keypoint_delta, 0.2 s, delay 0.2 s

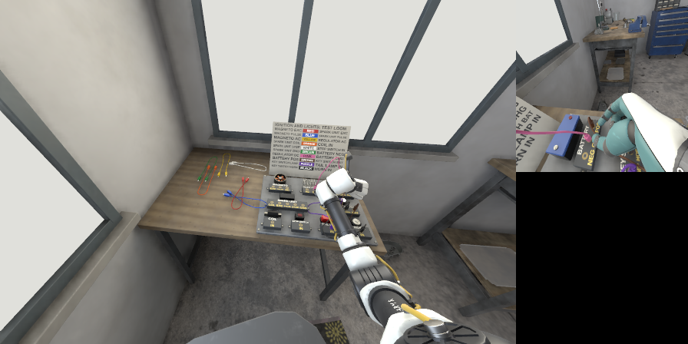R 421 541 551, 11 74 66, 97 4 -22, 8, tips 15 30 124, 15 63 125, 6 44 74, -10 40 66, -21 39 60. Base. Camera 666, 1 64 77, 100 -1 0

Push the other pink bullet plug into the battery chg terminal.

R502507507504500500496499502t500500500i500501500m500500500r500500500l500501500 B500500500
